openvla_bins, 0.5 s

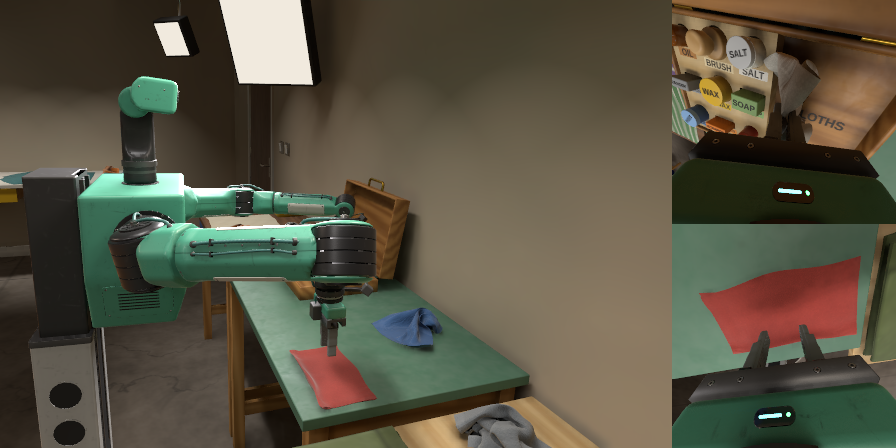R -19 295 1206, -3 97 23, 32 23 -92, 44. L -1 113 1862, -16 84 52, 33 54 -78, 7. Base. Camera 648, 3 -97 -24

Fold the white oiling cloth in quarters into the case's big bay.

128 128 128 128 128 128 103 135 153 114 157 127 138 12 128 128 128
